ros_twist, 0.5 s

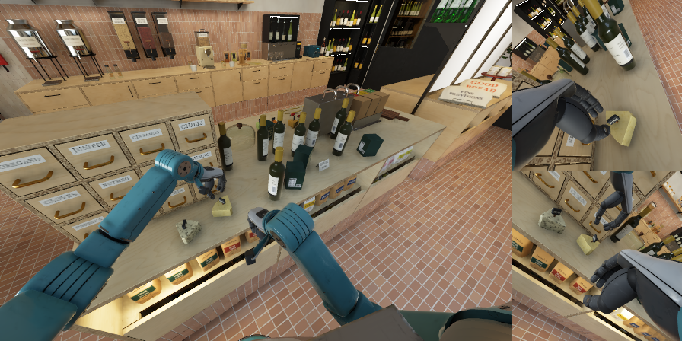R 366 -102 112, 0 0 -100, 99 15 0, 26, tips 15 26 124, 21 68 125, 4 68 125. L 554 0 132, -1 1 -100, -72 70 1, 27, tips 15 -26 124, 21 -68 125, 4 -68 125. Base. Camera 114 -23 597, 73 -21 -65, -27 -96 0

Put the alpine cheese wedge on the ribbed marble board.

right_twist: {linear: {x: 0.000, y: -0.001, z: 0.000}, angular: {x: 0.00, y: 0.00, z: 0.00}}
right_gripper: {position: 0.026}
right_thumb: {thumb_x: 0.000, thumb_y: 0.000, thumb_z: 0.000}
right_index: {index_x: 0.000, index_y: 0.000, index_z: 0.000}
right_middle: {middle_x: 0.000, middle_y: 0.000, middle_z: 0.000}
left_twist: {linear: {x: 0.019, y: -0.021, z: -0.047}, angular: {x: 0.00, y: 0.00, z: -0.08}}
left_gripper: {position: 0.027}
left_thumb: {thumb_x: 0.000, thumb_y: 0.000, thumb_z: 0.000}
left_index: {index_x: 0.000, index_y: 0.000, index_z: 0.000}
left_middle: {middle_x: 0.000, middle_y: 0.000, middle_z: 0.000}
cmd_vel: {linear: {x: 0.000, y: 0.000}, angular: {z: 0.000}}
